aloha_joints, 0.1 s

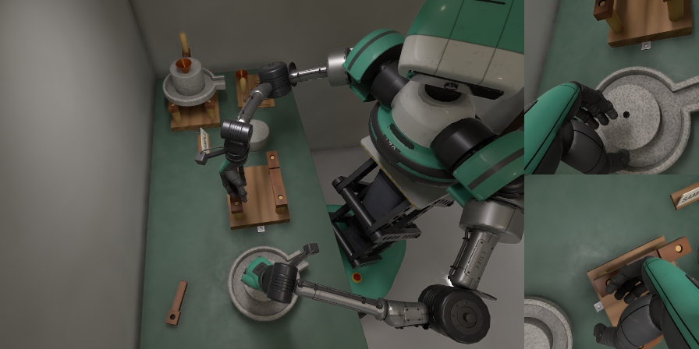R joints 69 38 -56 98 67 -103 129, 517 -113 197, -4 62 -79, 21 -76 -61, 42, tips 15 18 124, 21 75 126, 4 75 125, -12 76 122, -27 78 110. L joints 72 37 -66 82 85 -78 -34, 537 130 135, -11 22 -97, -27 93 24, 42, tips 15 -18 124, 21 -75 125, 4 -75 125, -13 -76 122, -27 -78 109. Torso joints 258. Base. Camera 653 325 976, -24 -50 -83, -90 44 0
[1.258, 0.648, -1.144, 1.425, 1.477, -1.360, -0.596, 0.44, 0.015, -0.018, 0.124, 0.021, -0.075, 0.125, 0.004, -0.075, 0.125, -0.013, -0.076, 0.122, -0.027, -0.078, 0.109, 1.203, 0.665, -0.975, 1.717, 1.172, -1.802, 2.244, 0.44, 0.015, 0.018, 0.124, 0.021, 0.075, 0.126, 0.004, 0.075, 0.125, -0.012, 0.076, 0.122, -0.027, 0.078, 0.110, 0.258, 0.000, 0.000, 0.000]

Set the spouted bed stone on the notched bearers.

[1.257, 0.669, -1.151, 1.467, 1.414, -1.348, -0.393, 0.44, 0.015, -0.018, 0.124, 0.021, -0.075, 0.125, 0.004, -0.075, 0.125, -0.013, -0.076, 0.122, -0.027, -0.078, 0.109, 1.170, 0.556, -0.990, 1.653, 1.118, -1.743, 2.371, 0.43, 0.015, 0.019, 0.124, 0.021, 0.075, 0.126, 0.004, 0.075, 0.125, -0.012, 0.076, 0.122, -0.027, 0.078, 0.110, 0.258, 0.000, 0.000, 0.000]
